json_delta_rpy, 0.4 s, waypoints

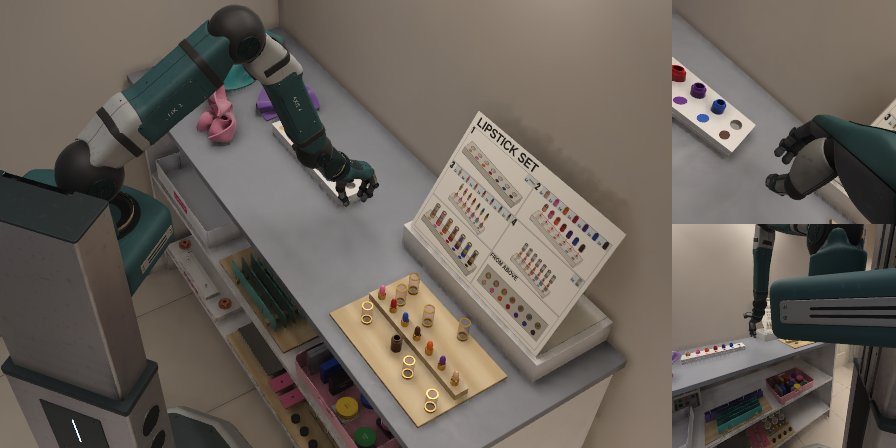R 521 -324 88, 3 2 -100, 77 -64 1, 25, tips 15 27 124, 24 68 125, 7 67 125. Base. Camera -798 -753 1401, 66 24 -71, 35 -94 1

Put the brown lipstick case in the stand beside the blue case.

{"arm": {"position": {"x": -124.7, "y": -83.4, "z": -0.1}, "rotation": {"roll": 1.1, "pitch": -0.4, "yaw": -17.1}, "thumb": {"thumb_x": 0.1, "thumb_y": -0.3, "thumb_z": 0.0}, "index": {"index_x": 0.0, "index_y": -0.1, "index_z": 0.0}, "middle": {"middle_x": 0.0, "middle_y": 0.2, "middle_z": 0.0}}}
